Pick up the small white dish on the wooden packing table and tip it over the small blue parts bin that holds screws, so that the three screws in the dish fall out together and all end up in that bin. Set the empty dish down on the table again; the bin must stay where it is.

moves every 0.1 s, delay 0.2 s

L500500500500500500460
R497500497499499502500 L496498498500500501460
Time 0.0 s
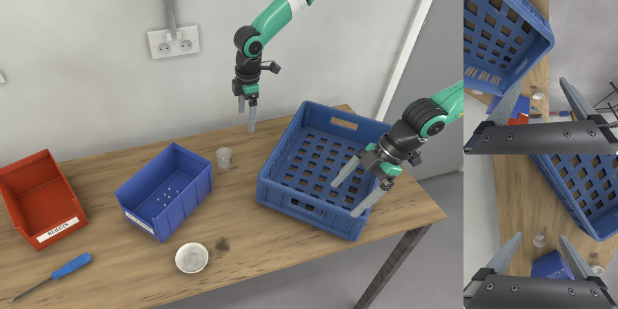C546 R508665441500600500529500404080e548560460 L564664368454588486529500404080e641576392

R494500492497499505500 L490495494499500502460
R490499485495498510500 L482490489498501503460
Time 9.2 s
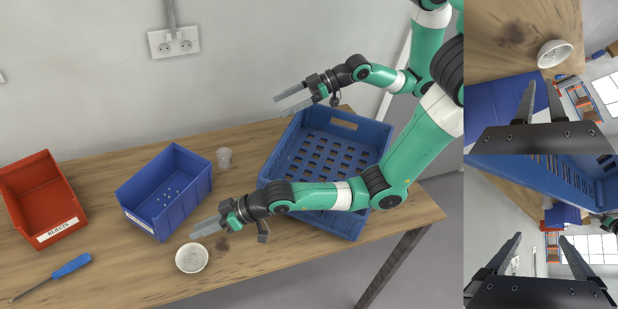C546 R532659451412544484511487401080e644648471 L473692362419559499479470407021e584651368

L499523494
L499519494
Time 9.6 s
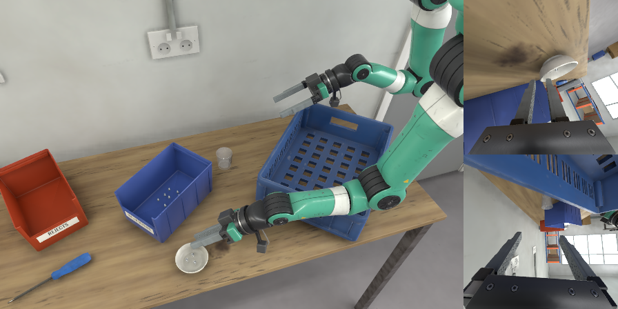C546 R532659451412544484511487401080e644648471 L473700360419559499479470407021e583651368

hold
L500500500500500500478
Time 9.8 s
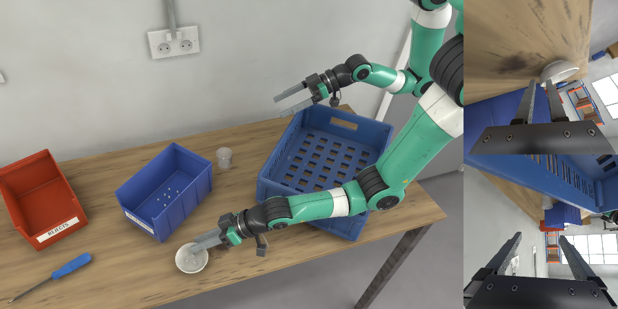C546 R532659451412544484511487401080e644648471 L473702359419559499479470407021e582651367

hold
hold
hold
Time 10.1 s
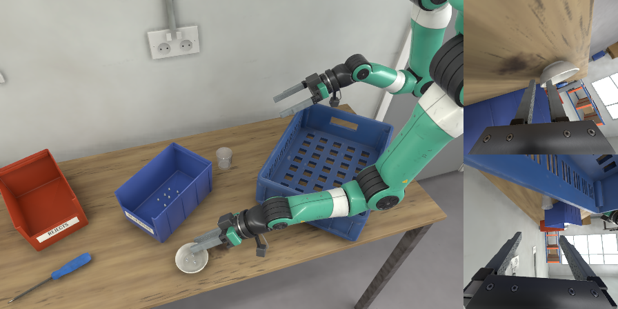C546 R532659451412544484511487401080e644648471 L473702359419559499479470407021e581651367

hold
hold
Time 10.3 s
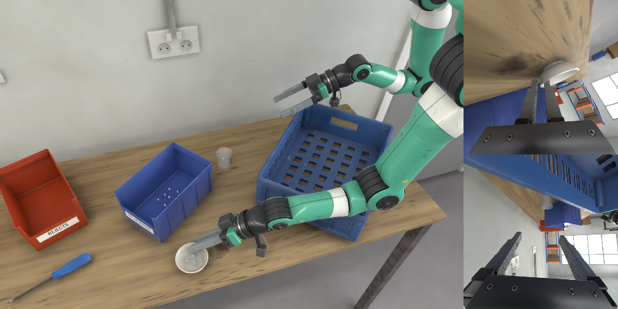C546 R532659451412544484511487401080e644648471 L473702359419559499479470407013e581651367

hold
hold
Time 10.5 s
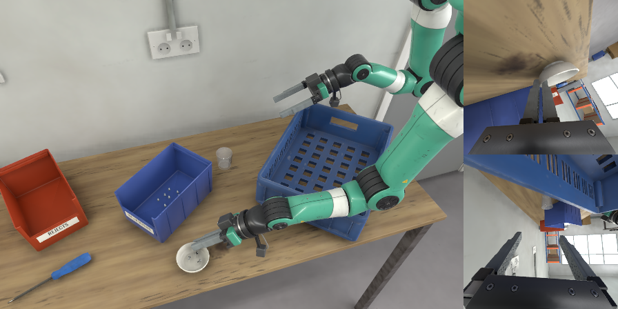C546 R532659451412544484511487401080e644648471 L473702359419559499479470407005e582651367

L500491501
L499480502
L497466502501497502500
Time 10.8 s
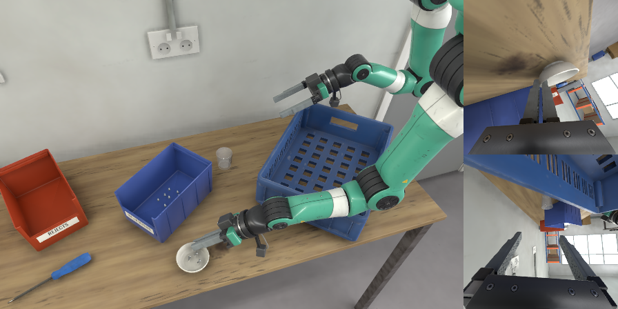C546 R532659451412544484511487401080e644648471 L473702359419559499479470407005e582651367

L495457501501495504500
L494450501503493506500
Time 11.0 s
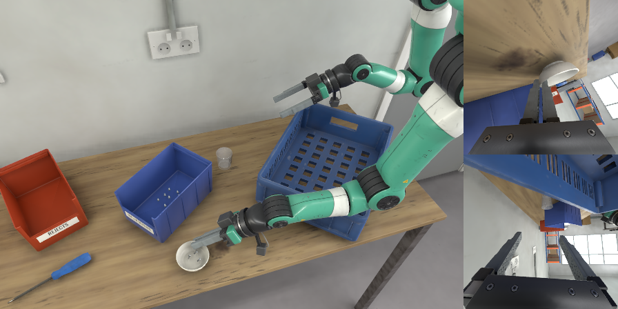C546 R532659451412544484511487401080e644648471 L473700360419559499479470407005e582651367

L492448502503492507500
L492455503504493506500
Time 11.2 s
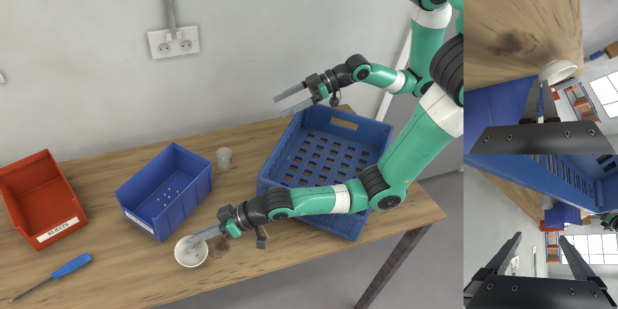C546 R532659451412544484511487401080e644648471 L472692360418557497482470406006e583651368

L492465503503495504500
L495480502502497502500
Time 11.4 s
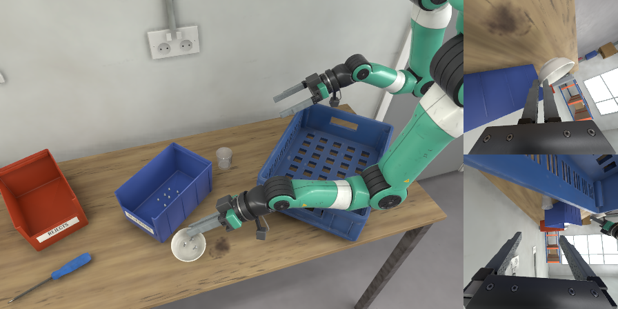C546 R532659451412544484511487401080e644648471 L471683360416554495488472405008e583651368

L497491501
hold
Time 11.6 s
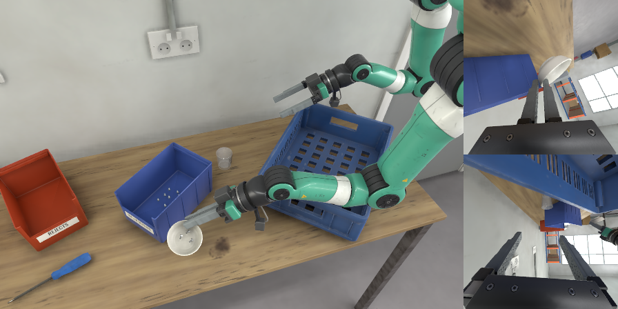C546 R532659451412544484511487401080e644648471 L469676361415552493492474404009e583651368

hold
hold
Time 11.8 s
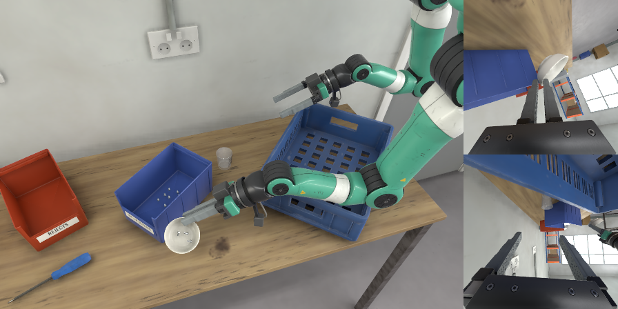C546 R532659451412544484511487401080e644648471 L469674361415551492494474404010e582651369

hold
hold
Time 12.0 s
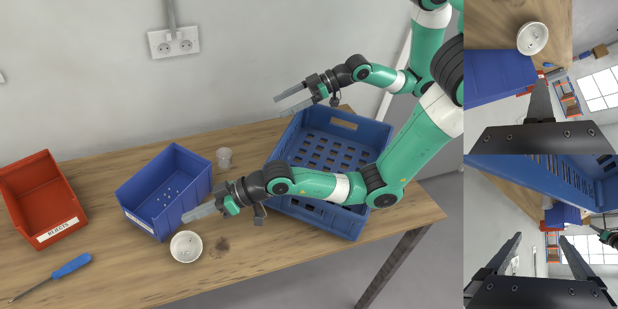C546 R532659451412544484511487401080e644648471 L469674361415551492494474404000e582651369

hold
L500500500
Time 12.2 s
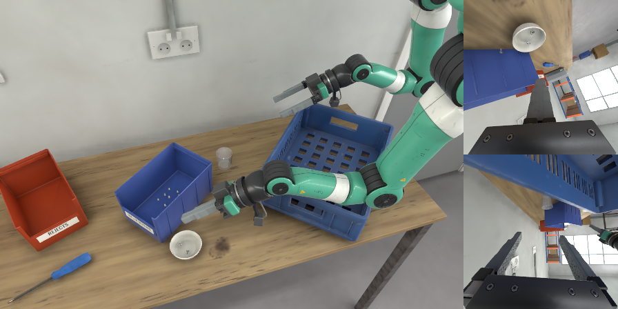C546 R532659451412544484511487401080e644648471 L469674361415551492494474404000e582651369

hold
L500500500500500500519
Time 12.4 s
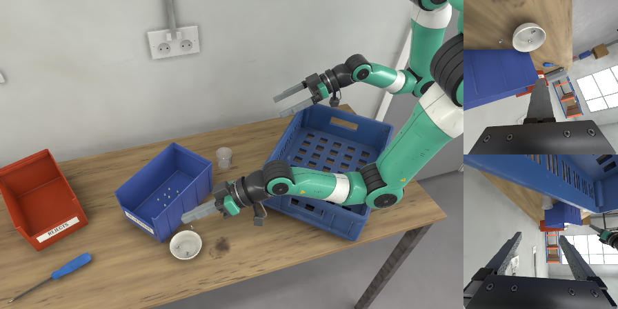C546 R532659451412544484511487401080e644648471 L469674361415551492494474404000e582651369

L501505504502499499500
L503514509504496497500
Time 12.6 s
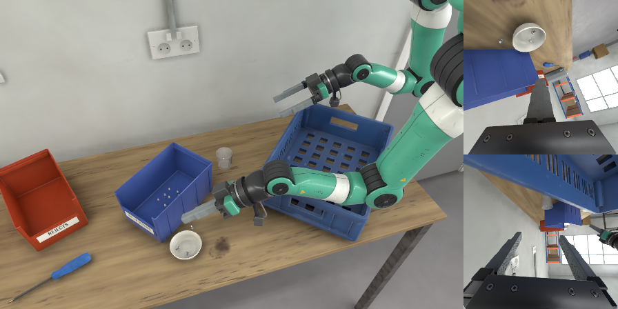C546 R532659451412544484511487401080e644648471 L469674361415551492494474404000e582651369

L505527518508493495500
L507538525511490492500
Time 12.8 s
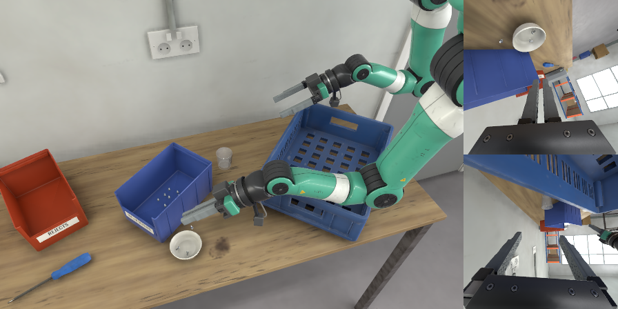C546 R532659451412544484511487401080e644648471 L469674361415551492494474404015e582651369

L508544530514489491500
L509546531514488490500
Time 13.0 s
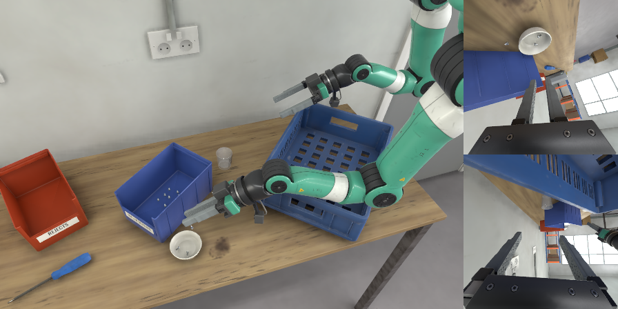C546 R532659451412544484511487401080e644648471 L469677363416553491496477403019e582651369

L508541528513489492500
L507534523510491493500
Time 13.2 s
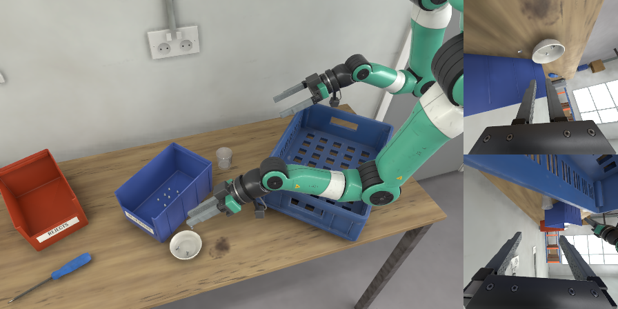C546 R532659451412544484511487401080e644648471 L471686369420559490503486401019e581650371

L504522515507495495500
hold
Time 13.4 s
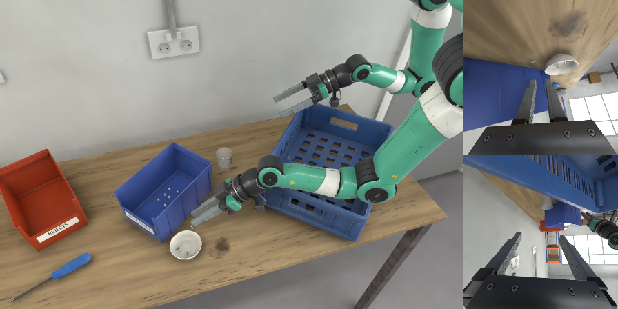C546 R532659451412544484511487401080e644648471 L472694374424564489509494401019e579650372

hold
hold
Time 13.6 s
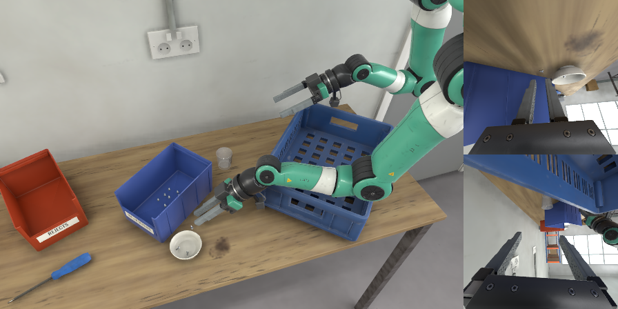C546 R532659451412544484511487401080e644648471 L473699378427567489514499401019e578650373

hold
L497505498500497500500
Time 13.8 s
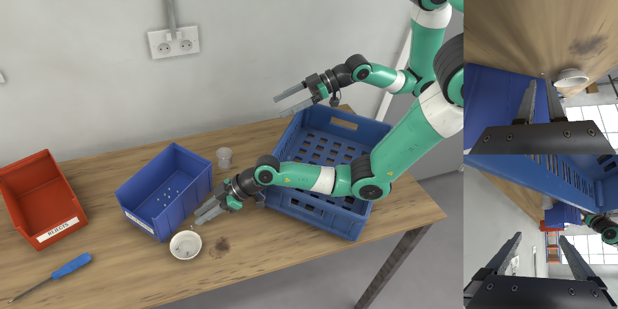C546 R532659451412544484511487401080e644648471 L473699378428568490514500401019e577649373

L493509495501493499500
L491512495501489498500
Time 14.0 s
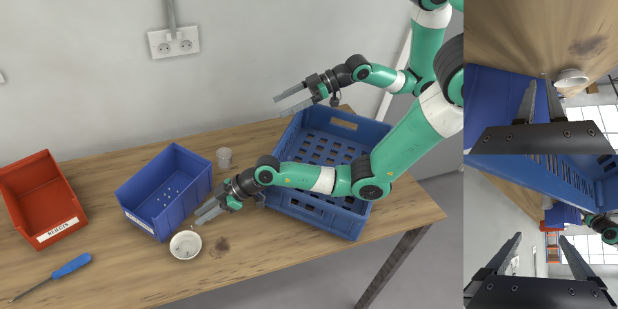C546 R532659451412544484511487401080e644648471 L473699378428568490514500401019e577649373

L490512495501488498500
L490512496500489498500
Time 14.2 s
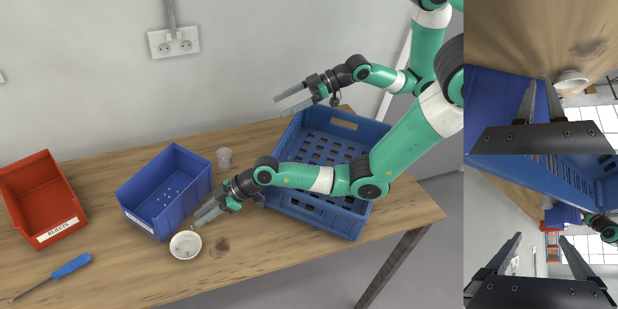C546 R532659451412544484511487401080e644648471 L473701378428569488517500401019e576649374

L491512496500492498500
L494508497
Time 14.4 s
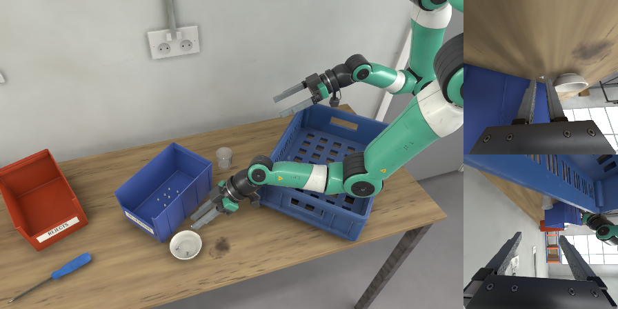C546 R532659451411544484511487401080e644648471 L471703377430570483524500403019e572648375

hold
L500502499500500500500
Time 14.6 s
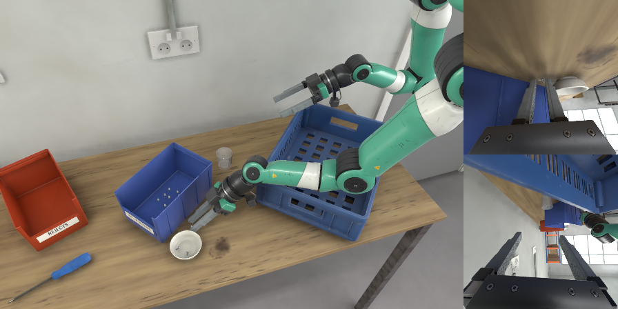C546 R532659451412544484511487401080e644648471 L469705376432570479529500404019e568646376

L499500500
hold
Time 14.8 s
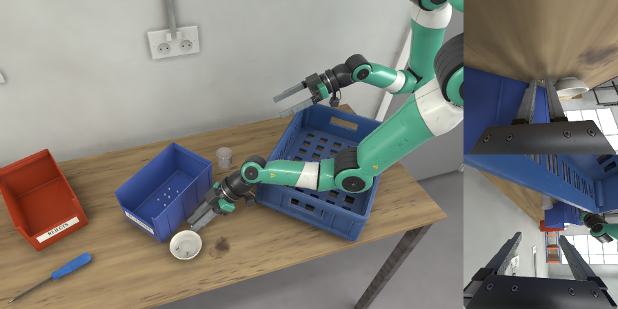C546 R532659451412544484511487401080e644648471 L469706376433571478530500405019e568646376

hold
hold
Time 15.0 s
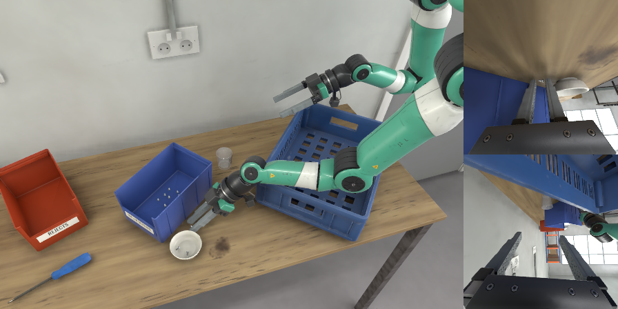C546 R532659451412544484511487401080e644648471 L469706376432570478530500405019e568646376

L499500499
L498500498
hold
L498500499500500500481
hold
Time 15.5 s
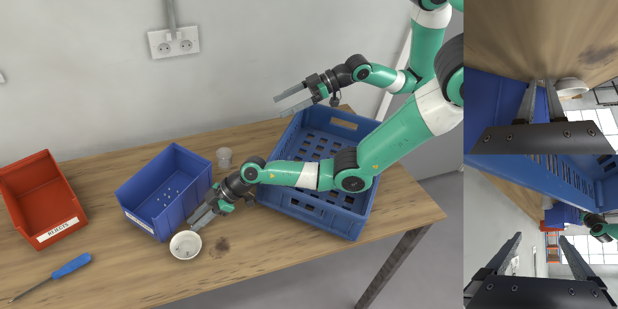C546 R532659451412544484511487401080e644648471 L468706375432571479530500405019e568646376

hold
hold
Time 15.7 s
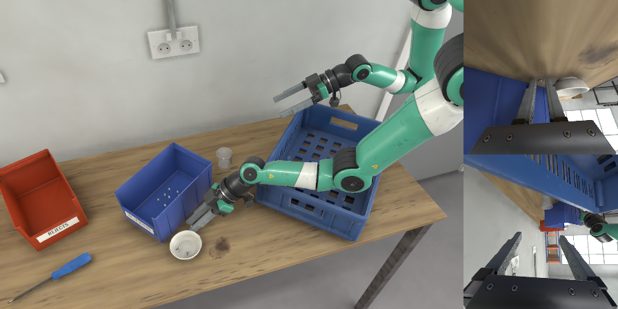C546 R532659451412544484511487401080e644648471 L468706375432570479530500405019e567646376

L500499500
L503495501500502501500
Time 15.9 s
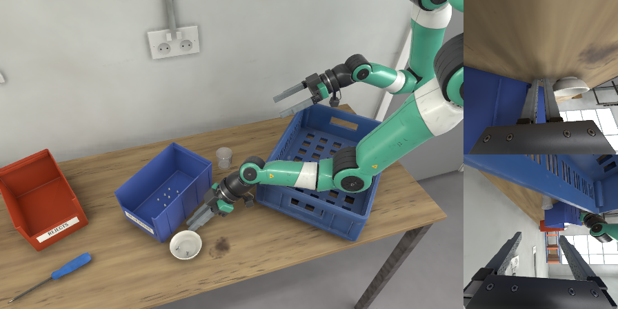C546 R532659451412544484511487401080e644648471 L468706375432571479531500405010e567646376

L507489502499505501500
L510483504499508502500
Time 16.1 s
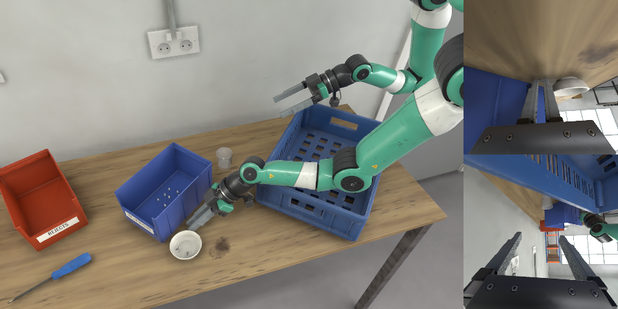C546 R532659451412544484511487401080e644648471 L468705375432571479530500405010e567646376

L511479505499510503500
L509480505499509503500
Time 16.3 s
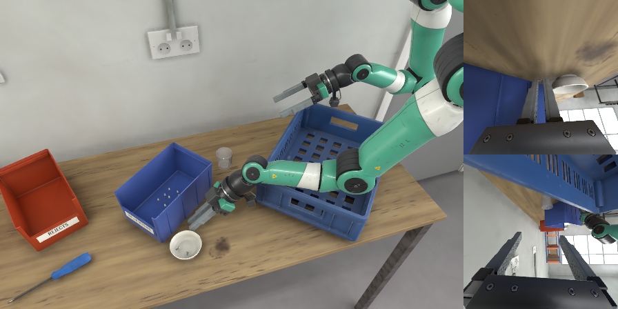C546 R532659451412544484511487401080e644648471 L470703376431570481527500404010e569647376

L507484503499507503500
L504491502500504502500
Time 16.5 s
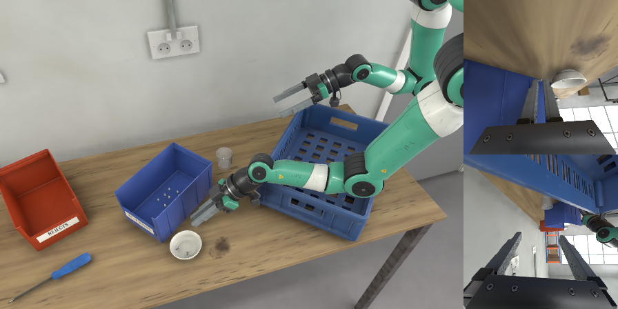C546 R532659451412544484511487401080e644648471 L471699377429568485521500402010e573648374

L501496501
hold
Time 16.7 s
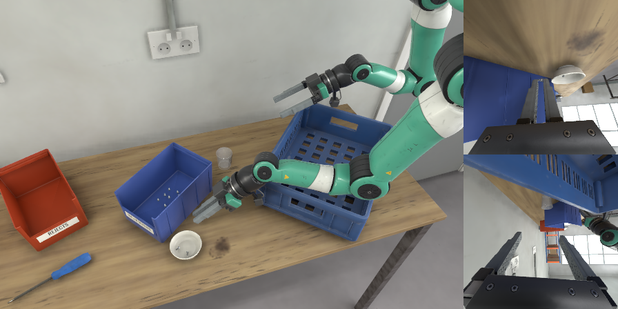C546 R532659451412544484511487401080e644648471 L473697377428568487518500402010e577649374

hold
L498500489
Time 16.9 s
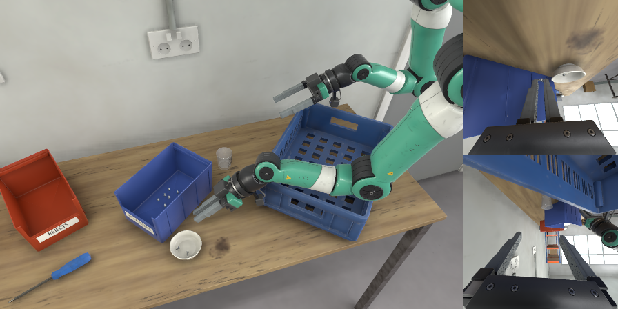C546 R532659451412544484511487401080e644648471 L473696377427567488516500401010e578650373

L496500478500501500500
L493500465500502500500
L491502461500502500500
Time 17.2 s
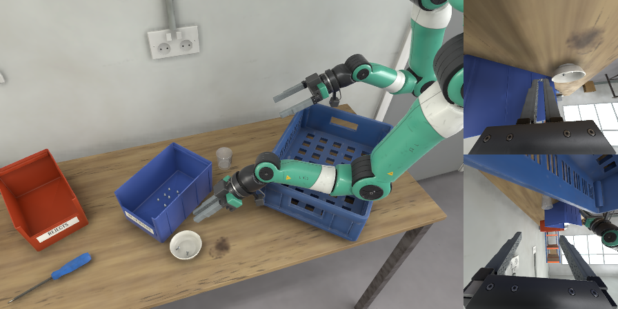C546 R532659451412544484511487401080e644648471 L473696377427567488516500401010e578650373

L490507464500503500500
L490512472
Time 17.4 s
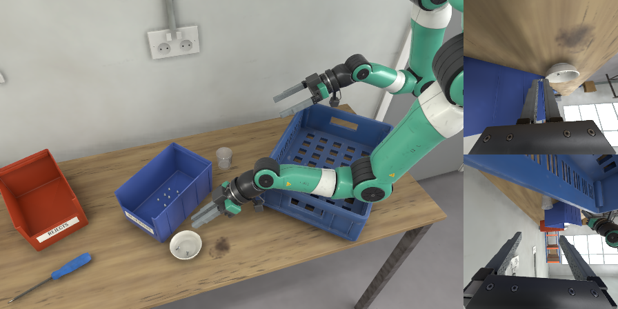C546 R532659451412544484512487401080e644648471 L472696371427567489515500401010e577650372

L491515483499503500500
L494516491499502500510
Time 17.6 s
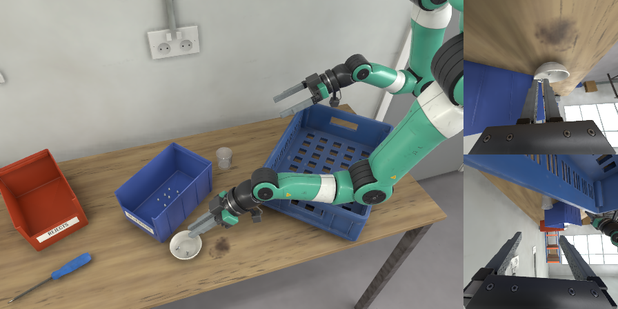C546 R532659451412544484512487401080e644648471 L470697364426567490513500401010e576649370

L497512497500501500508
hold
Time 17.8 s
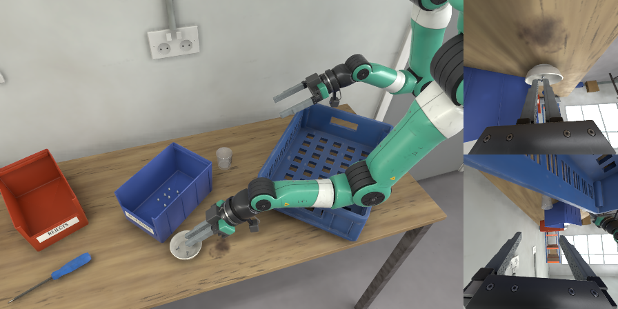C546 R532659451412544484511487401080e644648471 L468700360426567491512500401010e574649368

hold
hold
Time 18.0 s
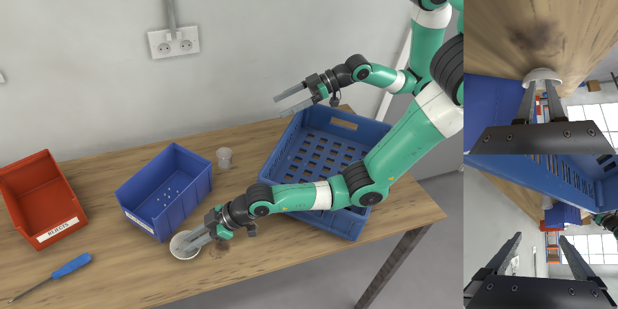C546 R532659451412544484511487401080e644648471 L467702360426567492510500401020e572648368

hold
hold
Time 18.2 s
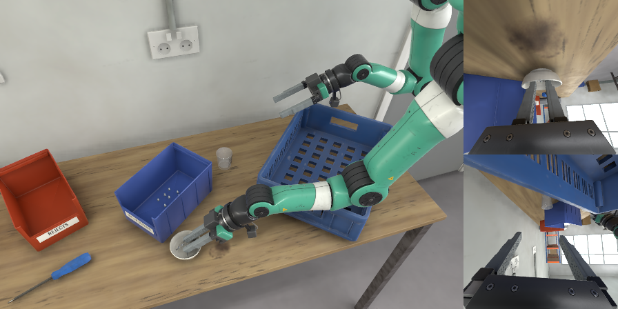C546 R532659451412544484511487401080e644648471 L467702359426567492511500401018e572648368

L501500501
L502491503499501499500
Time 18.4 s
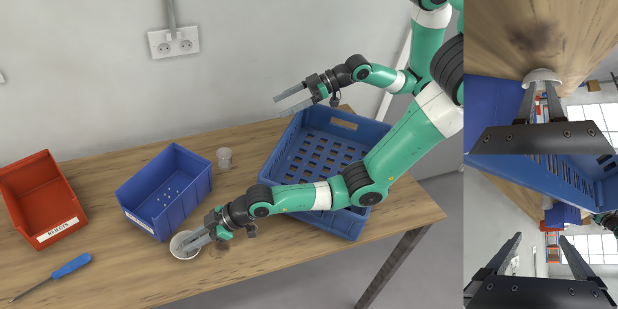C546 R532659451412544484511487401080e644648471 L467702359426567492511500401018e572648368

L502481507497502499500
L500475512491505501500
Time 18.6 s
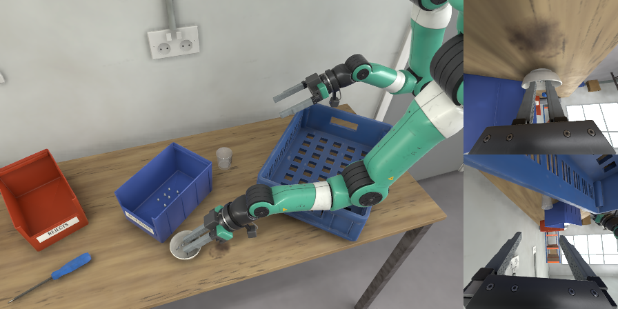C546 R532659451412544484511487401080e644648471 L467702359426567492511500401018e572648368

L499477516486508503500
L498482520482510504500
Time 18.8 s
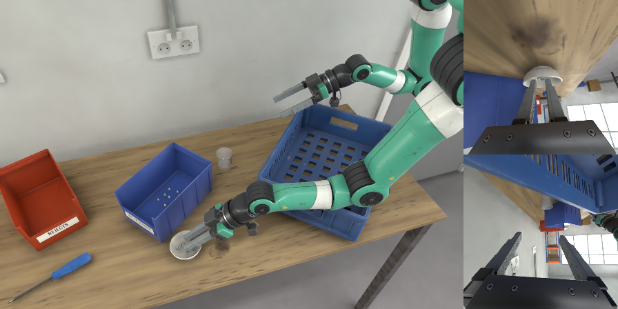C546 R532659451412544484511487401080e644648471 L468699360426567492510499400018e573648368

L497486521482510504504
L497491522485508503500
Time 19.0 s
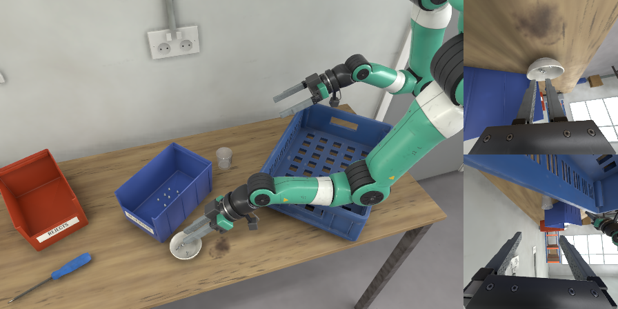C546 R532659451412544484511487401080e644648471 L467695363425565490506491401018e574649369

L497495521489506502500
L499498515
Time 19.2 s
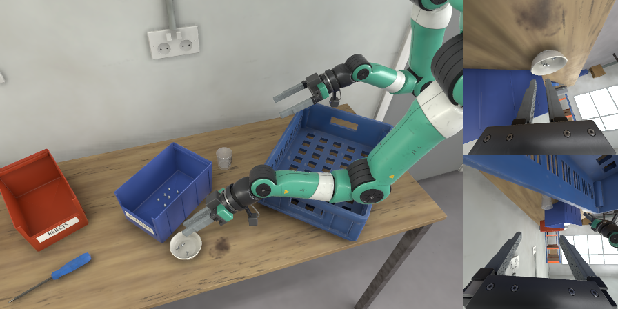C546 R532659451412544484511487401080e644648471 L467692367423562487500480402018e575649371

L499499508
hold
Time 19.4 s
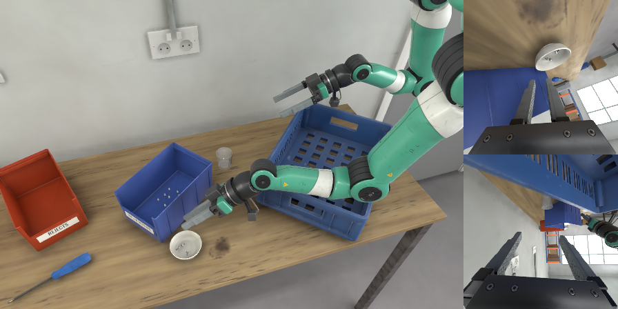C546 R532659451412544484511487401080e644648471 L466691370421560486496472404022e575649372

hold
hold
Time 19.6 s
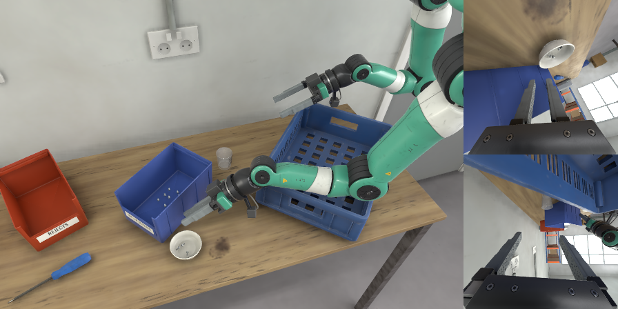C546 R532659451412544484511487401080e644648471 L466691372421560485495470405022e575649373

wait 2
L500508497500501501500
L500516494
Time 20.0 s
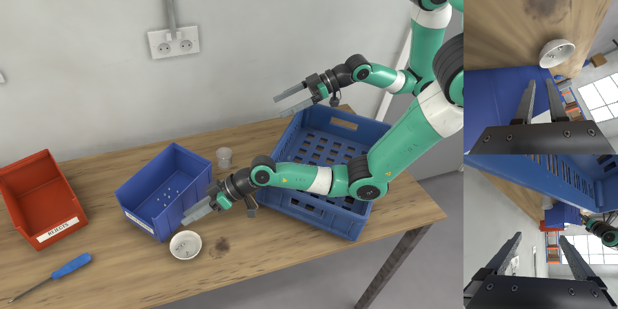C546 R532659451412544484511487401080e644648471 L466691373421560486495470405022e575649373

L500523491
L500523491
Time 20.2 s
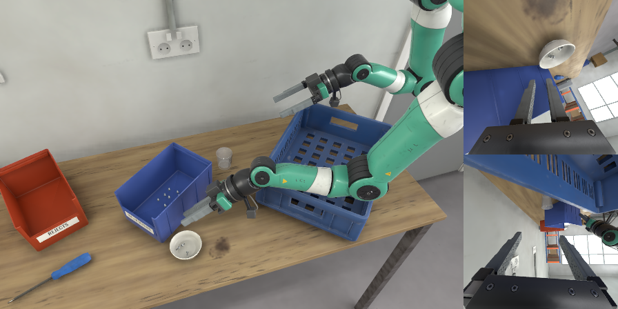C546 R532659451412544484511487401080e644648471 L466692372421559486495470405022e575649373

L500521492
L500518494
